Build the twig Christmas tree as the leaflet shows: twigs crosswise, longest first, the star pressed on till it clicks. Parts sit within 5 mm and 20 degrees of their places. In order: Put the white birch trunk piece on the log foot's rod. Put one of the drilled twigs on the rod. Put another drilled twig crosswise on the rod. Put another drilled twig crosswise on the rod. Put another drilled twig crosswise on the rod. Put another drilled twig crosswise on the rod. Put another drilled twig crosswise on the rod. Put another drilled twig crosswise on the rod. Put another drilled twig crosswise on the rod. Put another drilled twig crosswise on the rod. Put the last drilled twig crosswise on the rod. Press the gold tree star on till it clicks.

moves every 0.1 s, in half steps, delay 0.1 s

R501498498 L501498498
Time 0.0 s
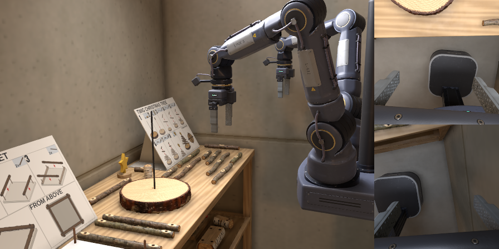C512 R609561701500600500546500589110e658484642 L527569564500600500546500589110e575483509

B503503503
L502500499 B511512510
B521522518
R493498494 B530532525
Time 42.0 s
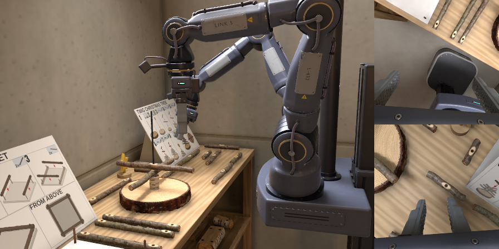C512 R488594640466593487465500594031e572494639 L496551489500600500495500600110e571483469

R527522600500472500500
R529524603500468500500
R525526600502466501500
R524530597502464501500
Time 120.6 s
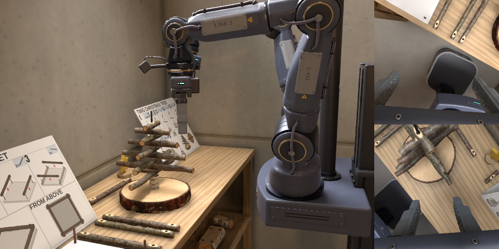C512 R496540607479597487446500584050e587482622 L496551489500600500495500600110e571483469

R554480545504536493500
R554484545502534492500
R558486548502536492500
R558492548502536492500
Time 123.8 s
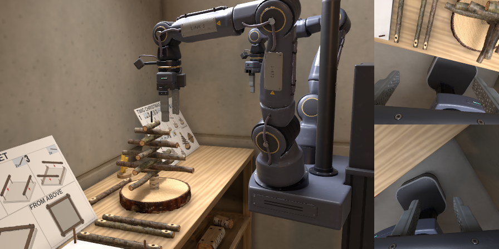C512 R577552670500600500580500560050e640483626 L487551532500600500523500597110e553483491

B505477424
B505478427
B504481435
B504483440
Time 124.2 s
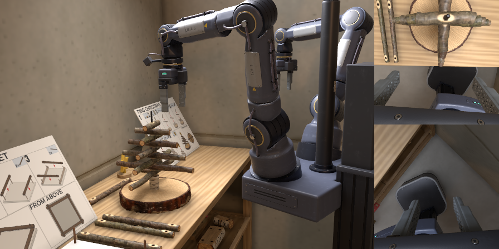C512 R608552683500600500591500540050e660483624 L488551568500600500545500590110e544483514

B503485449
B503488459
B502492472
B501495485
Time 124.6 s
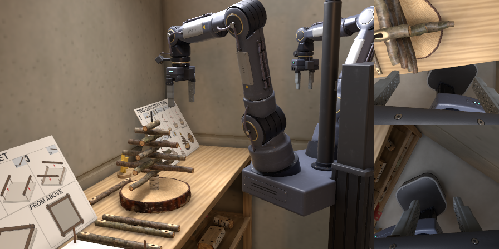C512 R632552686500600500597500525050e674483620 L495551594500600500559500581110e540483531

hold
hold
hold
hold
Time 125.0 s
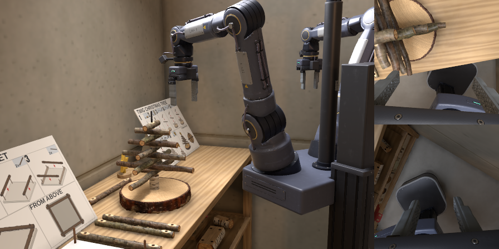C512 R634552686500600500597500523050e674483620 L496551596500600500560500580110e540483532

hold
L488524528504492507460
L475550555509486513500
L467564570510484515500
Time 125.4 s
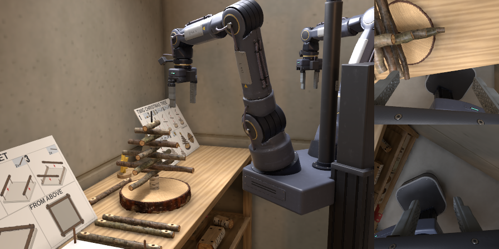C512 R634552686500600500597500523050e674483620 L494555600497600502557500582107e539483533

L462570575512482518500
L460574574512484518500
L454576573510486517500
L451578568507486514500
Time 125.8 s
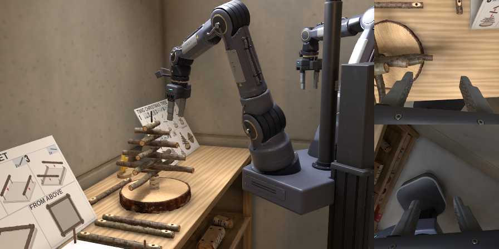C512 R634552686500600500597500523050e674483620 L485570616484598508547500588070e532483546

L449578561505488512500
L443580557506492510500
L442580553504494507500
L441580551504494507500
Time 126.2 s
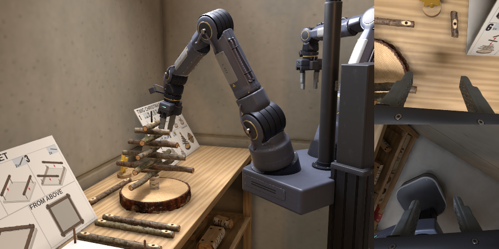C512 R634552686500600500597500523050e674483620 L474588629476597510540500592070e522486565

L439576550504494507500
L433574550504494507500
L431572550504494507500
L434574545504494507500
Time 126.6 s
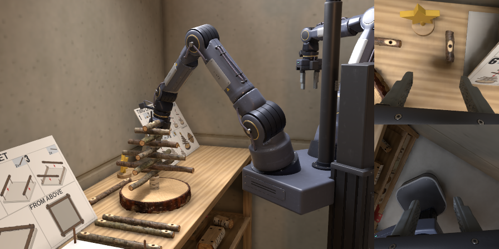C512 R634552686500600500597500523050e674483620 L460604640472595511535500594070e512497583

L443576537502494507500
L461568521502496507500
L483554510503498505500
L495530503
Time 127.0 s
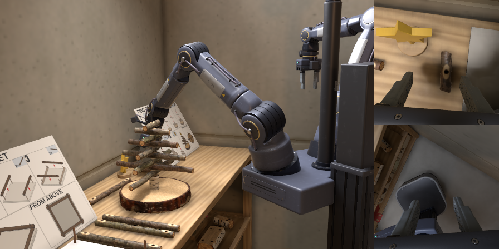C512 R634552686500600500597500523050e674484620 L449621647467594511532500595070e505512597

L498510499501498502500
hold
hold
L501516498500502500500
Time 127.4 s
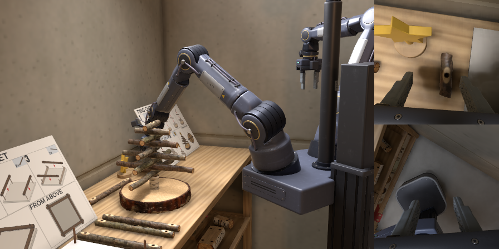C512 R634552686500600500597500523050e674484620 L449623648466593511531500595070e505513598

L501534498500504500500
L498544499500504500500
L498540499500504500460
L501524498500502500460
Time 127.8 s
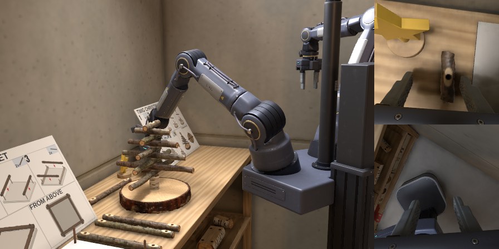C512 R634552686500600500597500523050e674484620 L449630648467593512533500594070e503516600

L501510498500500500460
hold
L502500499500500500460
L502498499500500500460
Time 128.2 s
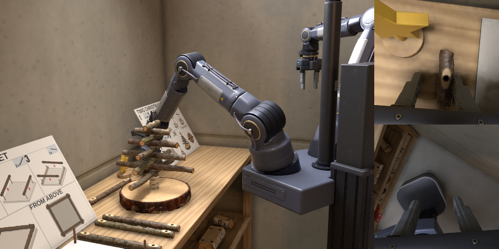C512 R634552686500600500597500523050e674484620 L449633648467594512534500594031e502519601

L501498498500500500469
L501498498
hold
hold
L502466499
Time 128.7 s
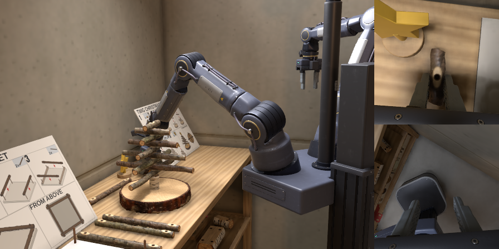C512 R634552686500600500597500523050e674484620 L449633648467594512534500594020e502519601

L505434495
L516410488
L525406476500502500500
L531404463
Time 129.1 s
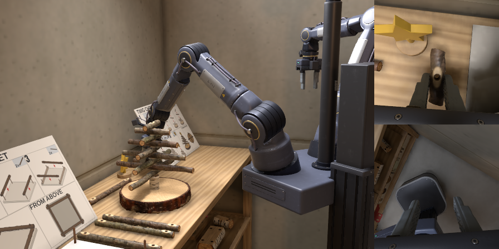C512 R634552686500600500597500523050e674484620 L452615645466593512534500594020e507507594

L529410452500502500500
L526408447
L521410444
L519410443
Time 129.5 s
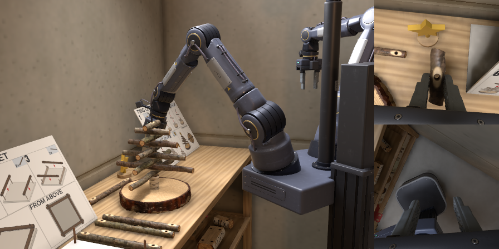C512 R634552686500600500597500523050e674483620 L457596635466593513535500594020e515493578

L519410443
L517412443500502500500
L516410440
L518414439
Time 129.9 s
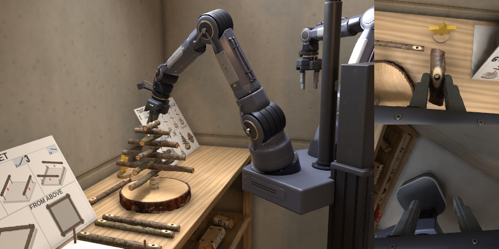C512 R634552686500600500597500523050e674483620 L461579624466593514536499593020e522487565

L519418435498500499500
L521422429
L522426423
L523436419500502500500
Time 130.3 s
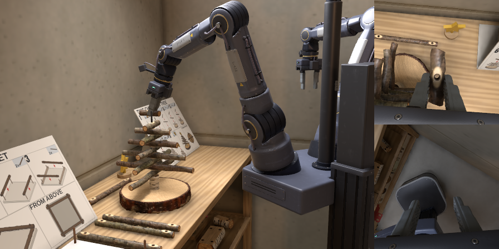C512 R634552686500600500597500523050e674483620 L466560607466593513536500593020e534482542

L525442414
L526452412
L526464416
L521476427
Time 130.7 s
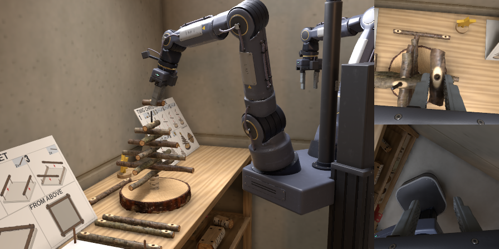C512 R634552686500600500597500523050e674483620 L471550589466593514537500593020e545484526

L517486444
L510494472
L503498490
hold
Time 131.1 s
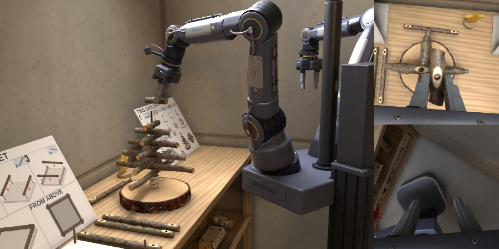C512 R634552686500600500597500523050e674483620 L473548582466593514537500593020e550486520

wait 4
L500498500
hold
hold
hold
L491502481
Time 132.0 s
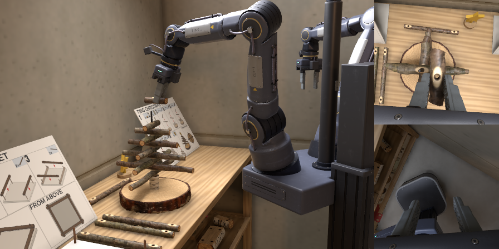C512 R634552686500600500597500523050e674483620 L473548582466593514537500593020e550486520

L481506462
L483516464
L491524479
L496524491
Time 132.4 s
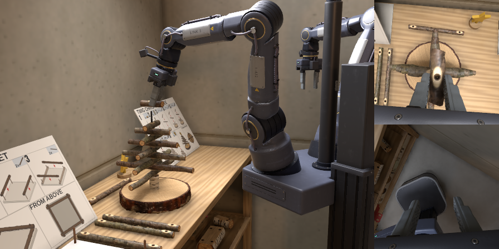C512 R634552686500600500597500523050e674483620 L470551575467593514537500593020e551486520

L501524498
L502532499
L502540499
L502538499
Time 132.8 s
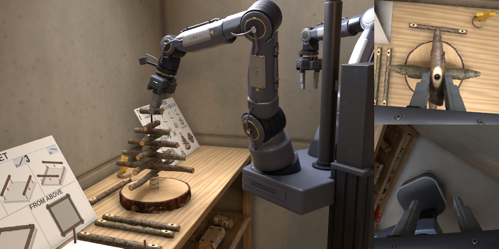C512 R634552686500600500597500523050e674483620 L469557575466593514537500593020e550486521

L502528499499500498518
L502516499
L502508499
hold
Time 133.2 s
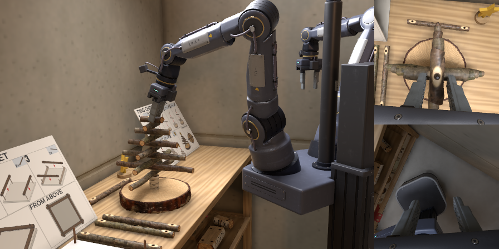C512 R634552686500600500597500523050e674483620 L470563575467594513537500593037e549485523

hold
L500498500
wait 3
L509468496500502500500
L511436497500504500500
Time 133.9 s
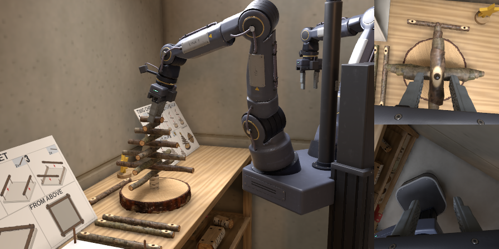C512 R634552686500600500597500523050e674483620 L470562575467594513537500593038e549485523

L487420511500512500500
L459420530500520500500
L445444552501528498500
L447472569501534498500
